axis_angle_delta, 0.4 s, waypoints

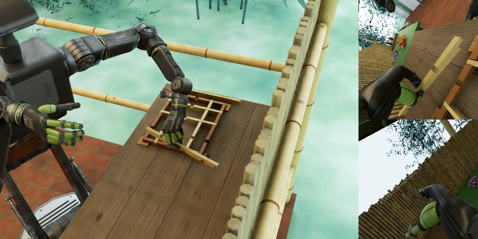R 450 -25 1297, 49 86 -11, 87 -47 15, 96, tips 15 -12 123, 21 106 124, 4 106 125, -13 107 122, -28 104 102. L 394 373 875, 42 3 -91, -12 99 -2, 6, tips 15 -36 123, 22 -57 125, 7 -57 125, -10 -40 58, -19 -35 60. Base. Camera 1230 -379 1998, -55 50 -66, 69 72 -3

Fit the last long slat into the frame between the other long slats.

right position: -0.1 0.0 0.1; rotation: 0.50 -0.86 -0.13 0.1
left position: -3.6 4.3 0.0; rotation: 0.00 0.00 1.00 27.3; gripper: 0.0; thumb: 0.3 -2.6 -1.2; index: -0.2 1.5 -0.6; middle: -0.2 1.3 -0.6; ring: 0.0 0.0 -0.1; little: 0.1 -0.1 0.0
base: 0.0 0.0 0.0
